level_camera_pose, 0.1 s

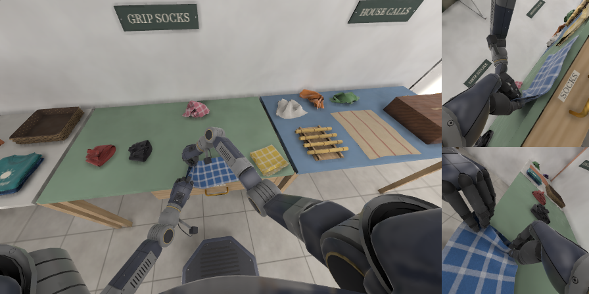R -149 652 395, -5 100 0, -100 -5 -4, 0, tips 14 38 125, 21 50 126, 3 52 126, -12 47 121, -28 49 109. L -144 650 290, 0 68 74, -39 68 -62, 0, tips 14 -40 126, 21 -51 126, 4 -54 127, -12 -47 122, -28 -48 109. Base. Camera 1492, 0 79 61, 100 0 0
R463663349495600500400495496000t500500500i500500500m500500500r500500500l500500500 L464663323500568574461568438000t500500500i500500500m500500500r500500500l500500500 B500500500

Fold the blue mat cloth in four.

R464661349492600500400492496000t505535482i497480490m501489494 L465660323492570571454561435000t504463481i498521490m500514493
